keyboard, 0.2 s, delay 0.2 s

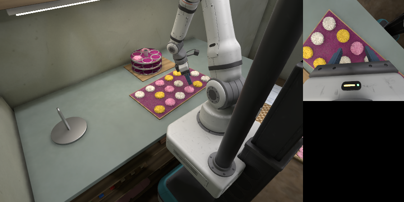R 198 581 837, 42 91 -1, -5 1 -100, 72. Base. Camera 1469, -3 67 74, 100 4 0

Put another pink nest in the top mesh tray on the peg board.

> d1 f6 s1 e1
